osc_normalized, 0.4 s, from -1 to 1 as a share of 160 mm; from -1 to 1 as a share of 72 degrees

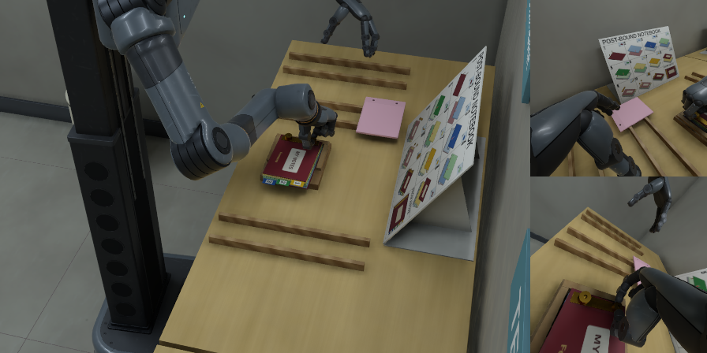R 389 43 44, 1 -1 -100, 43 90 0, 4, tips 16 31 107, 25 57 109, 6 45 63, -14 43 56. L 436 298 158, -17 -45 -88, -96 27 5, 96, tips 17 12 122, 29 -105 124, 6 -107 125, -18 -107 121. Base. Camera 552 -1443 1288, -14 73 -67, 98 17 -2

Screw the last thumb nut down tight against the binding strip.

[0.001, -0.005, 0.000, 0.002, 0.001, -0.206, 1.00, 0.000, 0.000, 0.000, 0.006, -0.006, -0.005, 0.000, 0.000, 0.000, 0.000, 0.000, 0.000, 0.000, 0.000, 0.000, 0.000, 0.000, 0.000, -1.00, 0.000, 0.000, 0.000, 0.000, 0.000, 0.000, 0.000, 0.000, 0.000, 0.000, 0.000, 0.000, 0.000, 0.000, 0.000]
